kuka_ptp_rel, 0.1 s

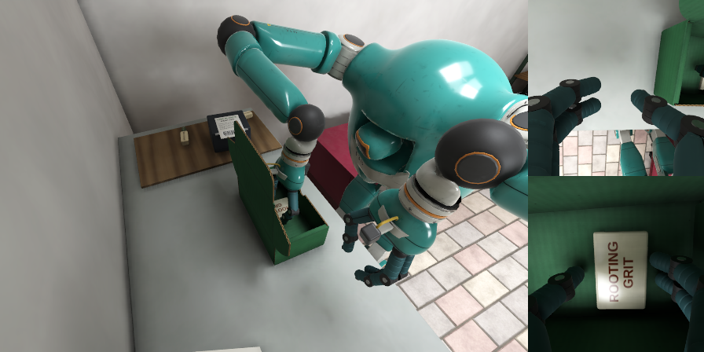R joints 125 47 -91 117 -95 77 17, 446 -30 25, 23 -3 -97, -15 -99 -1, 67, tips 0 -40 145, 12 41 147, -12 48 147. L joints 99 85 -50 126 -80 87 -28, 446 202 135, 22 -16 -96, -12 -98 14, 29, tips 0 23 145, 12 -23 146, -12 -22 146. Torso joints 395. Base. Camera 690 300 530, -38 -61 -70, -85 53 0

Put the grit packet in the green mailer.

R: PTP_REL {A1 1.08, A2 0.59, A3 1.06, A4 -0.12, A5 1.73, A6 0.96, A7 -0.77}
R: GRIP(66.3)
R: SET_middle({middle_x 0.0, middle_y -2.7, middle_z 0.0})
L: GRIP(28.8)
